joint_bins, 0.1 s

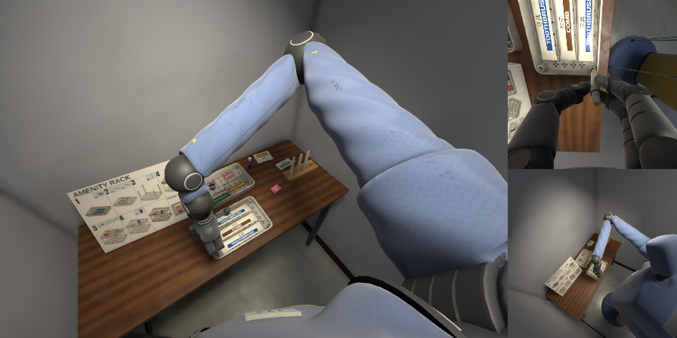R joints 96 10 -115 130 -68 -11 12, 450 45 177, 1 1 -100, -97 -25 -1, 4, tips 0 -13 176, 15 12 178, -15 14 177. Torso joints 871. Base. Head -15 47. Camera 134 -25 867, 66 -18 -73, -27 -96 0

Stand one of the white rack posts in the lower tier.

127 128 127 127 128 127 127 0 128 128 128 128 128 128 128 128 128 128 128 128 128 128 128
